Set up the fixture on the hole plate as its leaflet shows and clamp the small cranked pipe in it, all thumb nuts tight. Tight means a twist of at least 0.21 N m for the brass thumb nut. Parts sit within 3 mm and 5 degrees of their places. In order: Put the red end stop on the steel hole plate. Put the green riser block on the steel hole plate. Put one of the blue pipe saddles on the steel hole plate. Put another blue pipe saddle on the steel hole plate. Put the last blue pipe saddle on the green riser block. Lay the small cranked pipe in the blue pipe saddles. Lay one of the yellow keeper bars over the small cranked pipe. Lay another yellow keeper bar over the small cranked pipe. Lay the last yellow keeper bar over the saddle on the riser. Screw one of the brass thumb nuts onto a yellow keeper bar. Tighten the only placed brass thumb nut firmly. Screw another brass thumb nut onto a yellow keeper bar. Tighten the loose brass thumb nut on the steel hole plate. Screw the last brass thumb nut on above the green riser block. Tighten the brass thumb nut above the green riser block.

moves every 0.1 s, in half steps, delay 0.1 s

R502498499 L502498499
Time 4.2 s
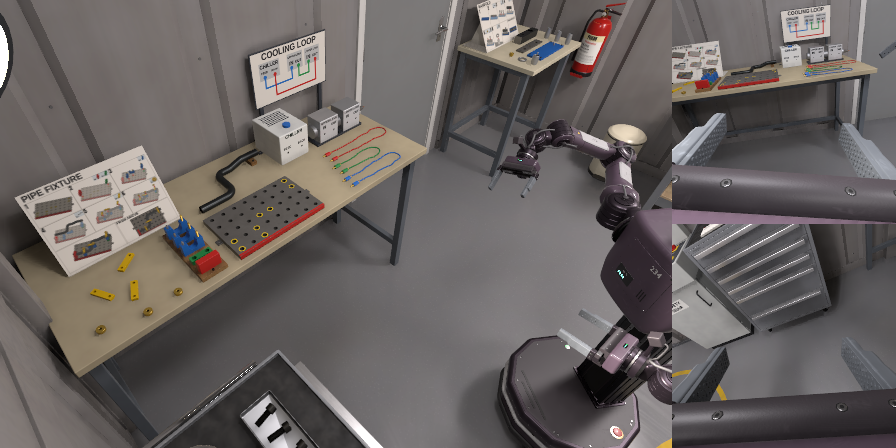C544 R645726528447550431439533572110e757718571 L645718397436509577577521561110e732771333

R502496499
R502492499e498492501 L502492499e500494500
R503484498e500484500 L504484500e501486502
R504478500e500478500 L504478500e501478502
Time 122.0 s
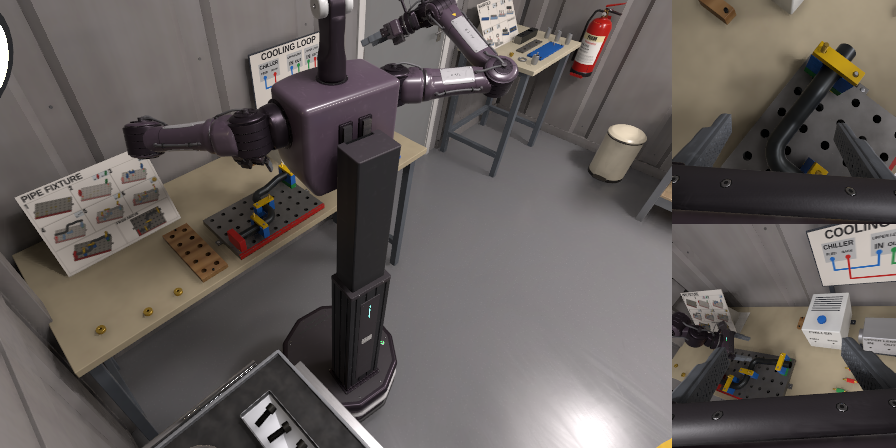C544 R526638622415550515535534587110e616630542 L424737575509588547598499482100e376648485

L446500437492466503500
L434504423493466500500
L430508417493468500500
L431510414493468500460
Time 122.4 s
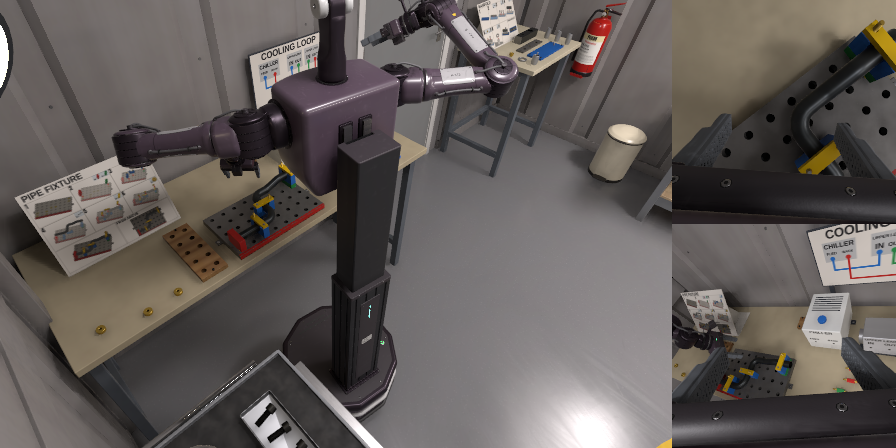C544 R526638622415550515535533587110e616630541 L410738559497590543600500508100e374646470

L432512416492468498460
L434514416492468498460
L434514416492466498500
L436512415493466497500
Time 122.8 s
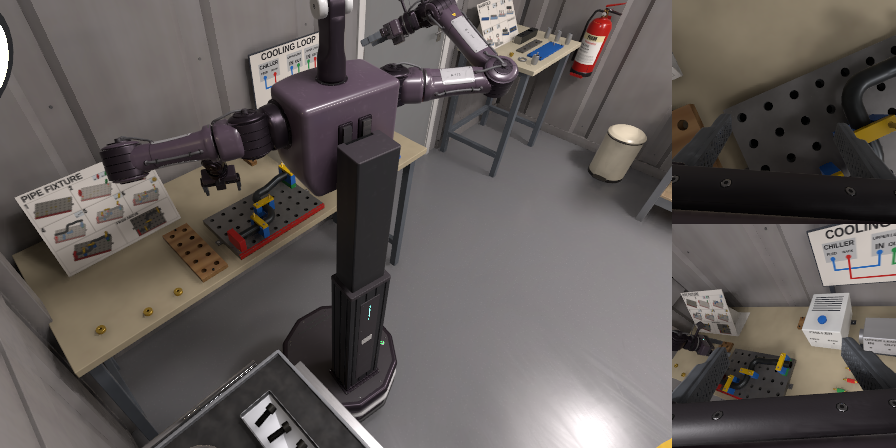C544 R526638622415550515535533587110e616630542 L395741541488593535594500533092e377644453

L438512414493468497460
L438514414493468497470
L437514412493468497500
L439514413492468495500
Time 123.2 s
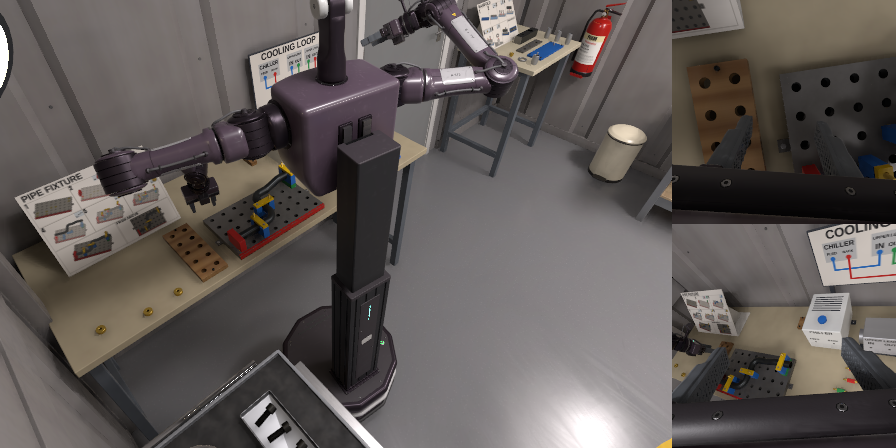C544 R526638622415550515535533587110e616630542 L381744521483595527583499556059e382640438

L441514415492466495500
L441516412492466495500
L443516411494468494500
L444514412497468495500
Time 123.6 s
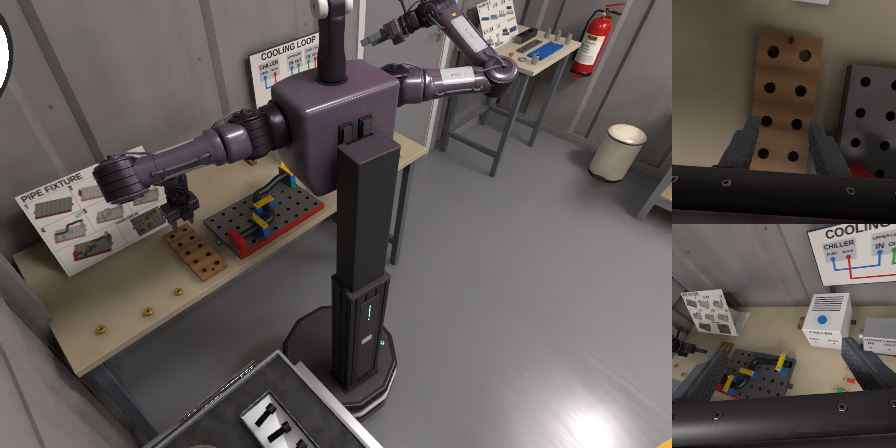C544 R526638622415550515535533587110e616630542 L369747505481597518568500573048e386637431

Re498500504 L445514410497468495500e522494472
L446514411496468493500e518496476
L447514410496466493500e513496482
L450516411496466493500e510496489
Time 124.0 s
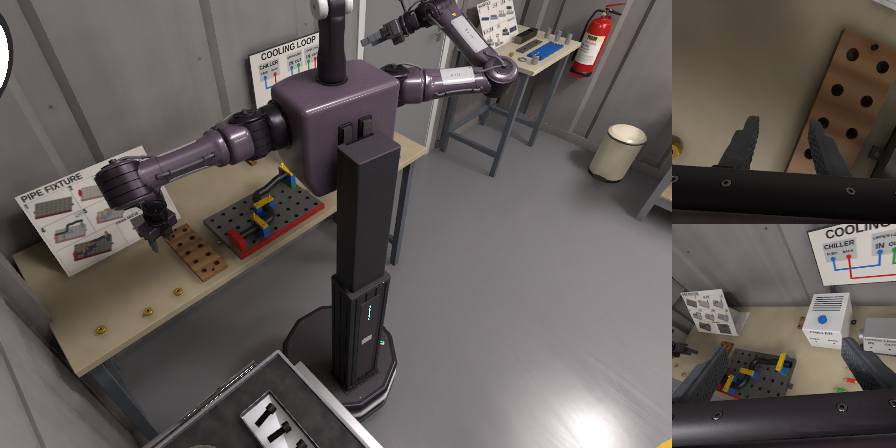C544 R526638621415550515535533587110e616630542 L355751483482598509544499590048e391635424

L449516409496468493500e506498491
L450514411496468493500e504500495
L452514410498468494500
L452514410498468494500
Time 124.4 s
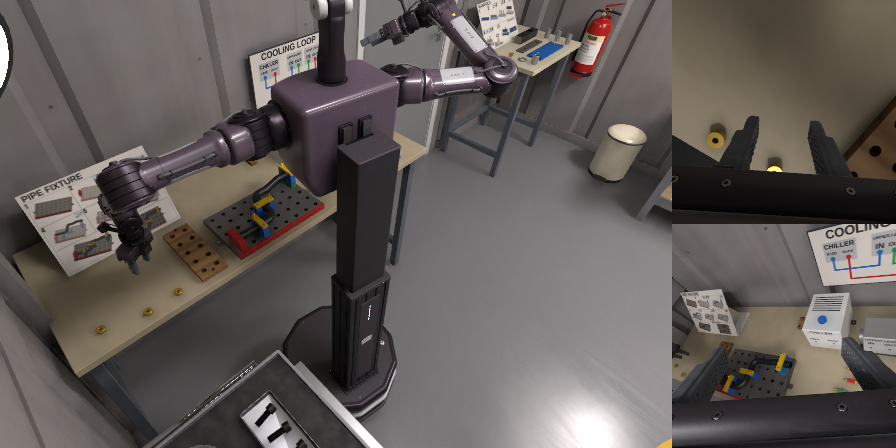C544 R526638622415550515535533587110e616630542 L345754465486599504524500597048e392635423

L453516409497468492500
L455516410500466493500
L455514410500466493500
L457514411500468493500
